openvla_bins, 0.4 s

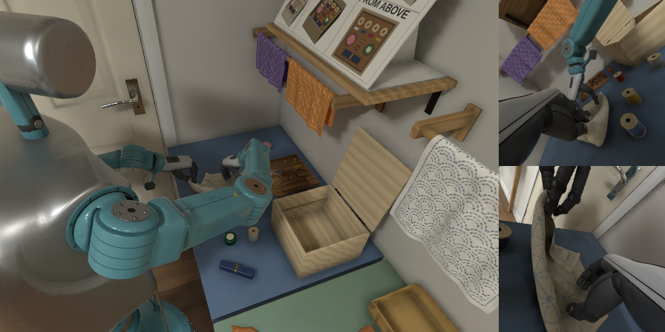R -66 53 1121, -3 74 67, -70 -49 51, 36, tips 15 21 124, 21 72 125, 4 73 125. L -197 49 1021, 25 61 75, -83 54 -16, 0, tips 13 -47 123, 22 -50 126, 4 -50 126. Base. Camera 807, 2 -75 -67

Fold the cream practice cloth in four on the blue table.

128 130 130 128 128 128 96 128 128 128 128 128 128 128 128 128 128 128 128 128 128 128 0 128 128 128 128 128 128 128 128 128 128 128 128
